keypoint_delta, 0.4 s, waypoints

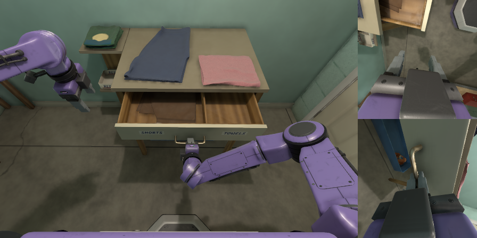R 52 693 356, 1 53 85, 0 -85 53, 10. L -311 443 390, 0 99 13, -1 13 -99, 66. Base. Head 0 55. Camera 1404, 0 82 57, 100 0 0

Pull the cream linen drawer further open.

R501499399498494504498510494 L501499498499500500499499500
